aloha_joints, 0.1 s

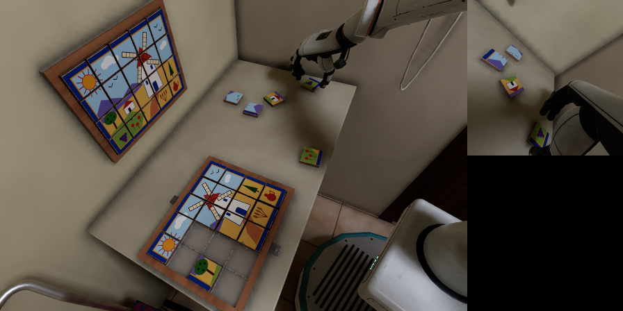R joints 30 14 109 26 22 -69, 629 -274 899, 5 -23 -97, 100 4 4, 67, tips 21 22 177, 34 110 178, 9 111 177, -14 57 93, -30 55 85. Torso joints 421. Base. Camera 291 413 1437, 46 -39 -79, -72 -69 -8
[0.517, 0.241, 1.909, 0.461, 0.393, -1.198, 0.49, 0.021, 0.022, 0.177, 0.034, 0.110, 0.178, 0.009, 0.111, 0.177, -0.014, 0.057, 0.093, -0.030, 0.055, 0.085, 0.421, 0.000, 0.000, 0.000]

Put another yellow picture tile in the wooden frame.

[0.515, 0.283, 1.890, 0.380, 0.310, -1.044, 0.49, 0.021, 0.022, 0.177, 0.034, 0.110, 0.178, 0.009, 0.110, 0.177, -0.014, 0.057, 0.094, -0.030, 0.055, 0.085, 0.421, 0.000, 0.000, 0.000]
